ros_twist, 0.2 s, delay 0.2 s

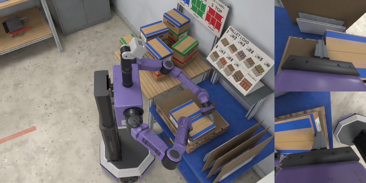R 434 -181 66, 18 8 -98, -89 -41 -19, 0. L 653 -96 67, 28 -74 -61, -93 -37 3, 0. Base. Camera 40 -982 1705, 4 60 -80, 100 -9 -2

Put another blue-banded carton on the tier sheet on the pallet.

right_twist: {linear: {x: 0.003, y: -0.002, z: -0.009}, angular: {x: 0.00, y: 0.00, z: 0.00}}
right_gripper: {position: 0.000}
left_twist: {linear: {x: 0.001, y: -0.003, z: -0.007}, angular: {x: 0.00, y: 0.00, z: 0.00}}
left_gripper: {position: 0.000}
cmd_vel: {linear: {x: 0.000, y: 0.000}, angular: {z: 0.00}}
